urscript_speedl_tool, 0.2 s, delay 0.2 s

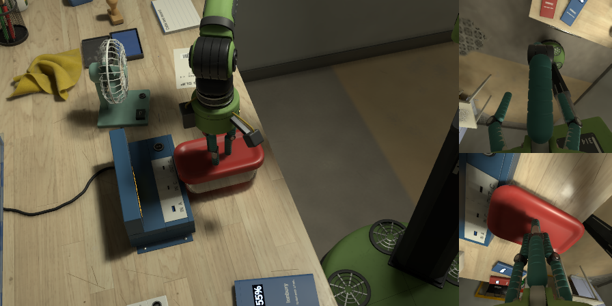R -39 775 657, -1 100 0, 23 0 97, 25. L 282 470 314, 0 100 0, -87 0 50, 102. Camera 1761, -2 76 64, 100 2 0

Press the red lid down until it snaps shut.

speedl(in_tool([0.016, 0.020, -0.201, 0.00, 0.00, 0.00]), a=5) # right
rq_move(192) # right
speedl(in_tool([0.000, 0.000, 0.000, 0.00, 0.00, 0.00]), a=5) # left
rq_move(0) # left
